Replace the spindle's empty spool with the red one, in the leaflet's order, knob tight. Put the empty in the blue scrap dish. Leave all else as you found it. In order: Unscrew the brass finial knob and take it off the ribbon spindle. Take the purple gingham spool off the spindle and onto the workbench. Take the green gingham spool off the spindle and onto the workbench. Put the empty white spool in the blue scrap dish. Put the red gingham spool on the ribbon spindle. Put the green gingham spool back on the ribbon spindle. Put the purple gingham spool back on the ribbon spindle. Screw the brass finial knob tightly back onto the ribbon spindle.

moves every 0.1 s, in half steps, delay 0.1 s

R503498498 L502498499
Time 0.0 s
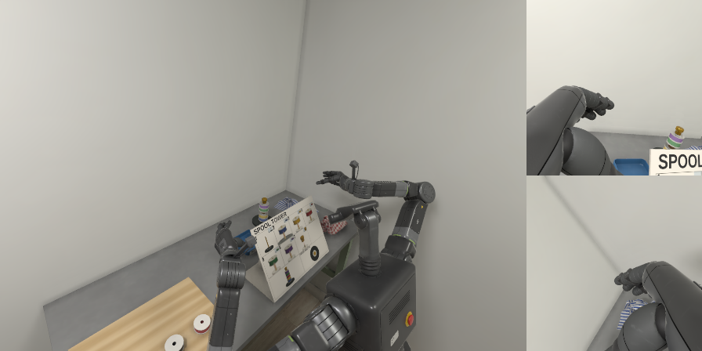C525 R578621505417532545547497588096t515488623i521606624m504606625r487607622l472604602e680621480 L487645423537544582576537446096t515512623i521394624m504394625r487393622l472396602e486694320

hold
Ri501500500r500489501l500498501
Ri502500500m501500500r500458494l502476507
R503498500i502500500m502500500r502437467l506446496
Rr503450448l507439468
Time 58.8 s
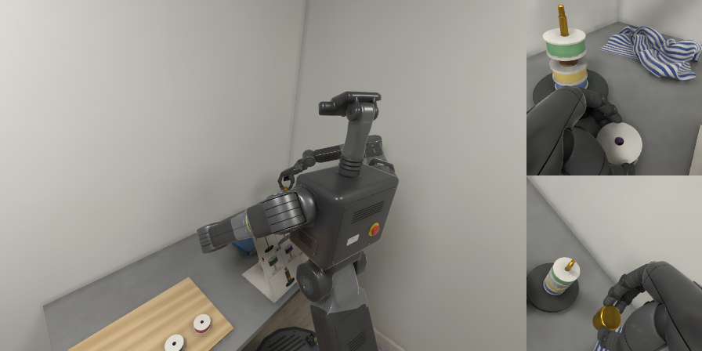C525 R542658548500600500409500542023t515527624i524566626m506565626r489543556l478542551e636584523 L527708511565575511512504401046t515485624i524423625m506426625r490457556l478458551e465644417

L500498497500502500500t500501500i500499500m500499500r500501500
Lt500501500i500499500r500501500
L499498498503502500500t500501500i500498500m500498500
L498496497t500502500i500498500m500498500
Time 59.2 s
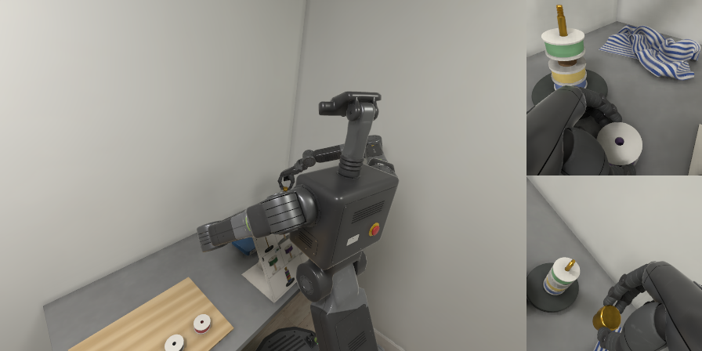C525 R542658548500600500409500542023t515527624i524566626m506565626r489543556l478542551e636584523 L527708511565575511511505401050t515487624i524421625m506424625r490458556l478458551e464644417

L489486496t500505500i500495500m500493500r500500501l500501501e488484501
L481470494t500510500i500490500m500487500r500502503
L466450495t500514500i500486500m500484500r500501506l500501504
L453434498499498498500t500510500m500488500l501501503
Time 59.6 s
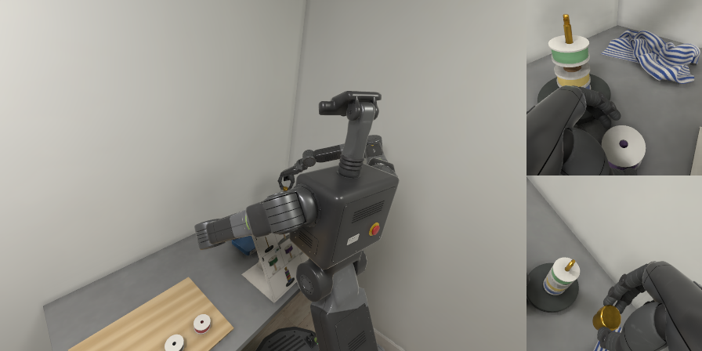C525 R542658548500600500409500542023t515527624i524566626m506565626r489543556l478542551e636584523 L523703511565575511511505401071t515497624i524411626m507411625r490460559l478459552e461640417

L444422515499492498500t500505500r500500503l501501506
L440420533498486497500i499499500r500500502
Rt500515496i499491497m500493497 L438424551498482494500r500500502l500501504
L438428561497480492500r500500502l500500502e490462523
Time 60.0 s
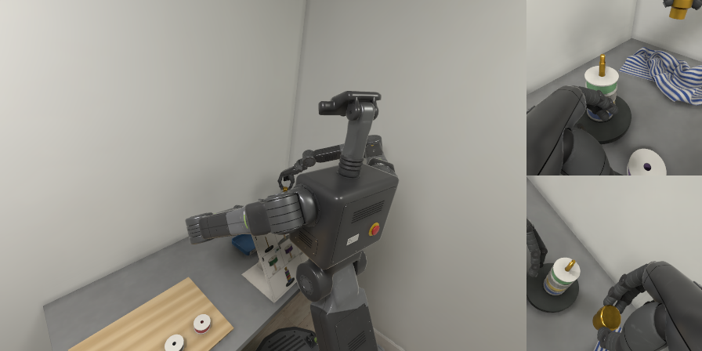C525 R542658548500600500409500542023t515527624i524566626m506565625r489543556l478542551e636584523 L512689516565574516519504402081t515502624i524405626m507405625r490460563l478461558e455632416

L440430567497478492500r500500502e495464526
L445434566498478494500r500500502e500468530
L458448564500478493500
L474464559499482496500
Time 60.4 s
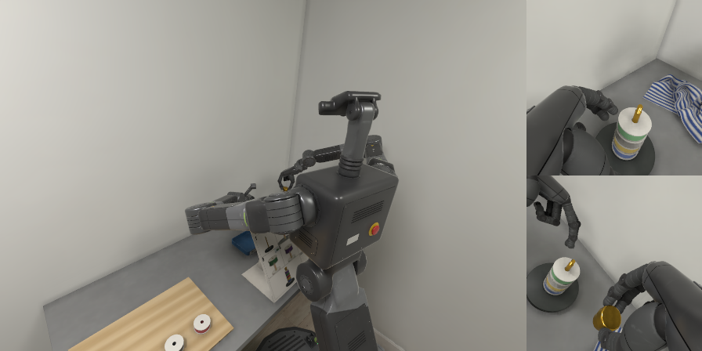C525 R542658548500600500409500542023t514527624i524565625m506565625r489543556l478542551e636584523 L501677530566571524533501406081t515502624i523405626m507405625r490460566l478461559e455626422

L496490541499488496500
Rt502515496 L510506523
L512512506500498500500
L506504501
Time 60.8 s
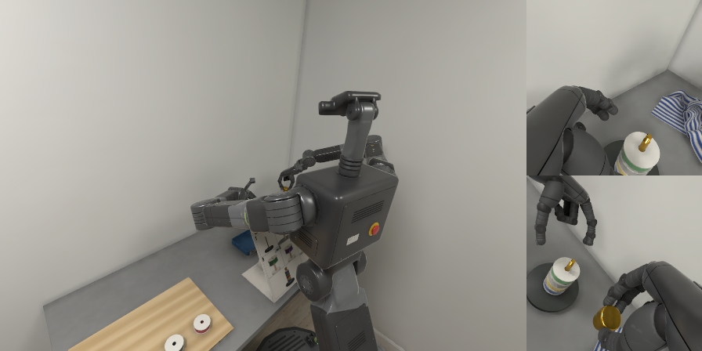C525 R542658548500600500409500542023t515527624i524565625m506565625r489543556l478542551e636584523 L502677536566570527538499408081t515502624i523405626m507405625r490460566l478461559e458627426

hold
hold
L510508500
L522520506t500497500i500502500m500503500
L534534512i500501500m500501500
